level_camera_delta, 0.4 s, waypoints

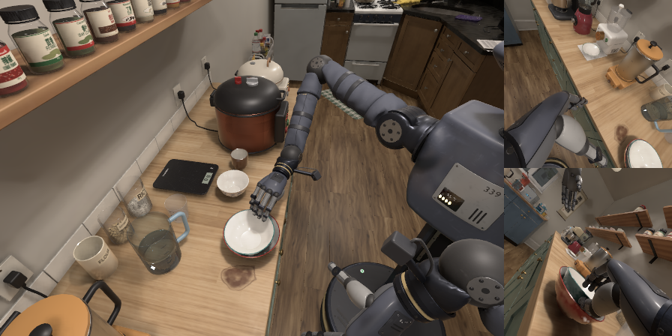R 19 643 496, -41 74 -53, -27 -65 -71, 18, tips 14 30 125, 21 63 126, 4 63 125, -13 63 122, -28 65 109. L 102 460 174, -46 67 58, 43 -40 81, 96, tips 15 12 123, 21 -106 124, 4 -106 125, -13 -107 122, -28 -104 102. Camera 723, -2 67 74, 100 3 0

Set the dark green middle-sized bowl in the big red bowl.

R506473513501502499511t501490500i500506500m500506500r500506500l500506500 L500500501
